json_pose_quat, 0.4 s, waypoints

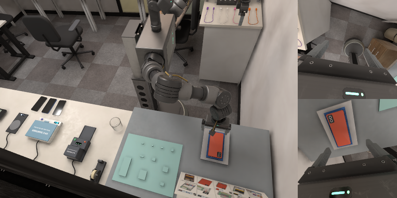R 463 -499 152, 0 0 -100, -100 3 0, 110. L 560 303 302, 0 0 -100, 0 -100 0, 110. Base. Camera 363 -984 1128, -26 52 -81, 96 25 -14
{"right": {"position": [0.463, -0.499, 0.152], "rotation": [0.001, 0.695, -0.719, 0.000], "gripper": 0.110}, "left": {"position": [0.560, 0.303, 0.302], "rotation": [0.000, 1.000, 0.000, 0.000], "gripper": 0.110}, "base": [0.000, 0.000, 0.000]}

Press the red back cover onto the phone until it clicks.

{"right": {"position": [0.462, -0.497, 0.157], "rotation": [0.001, 0.695, -0.719, -0.001]}}
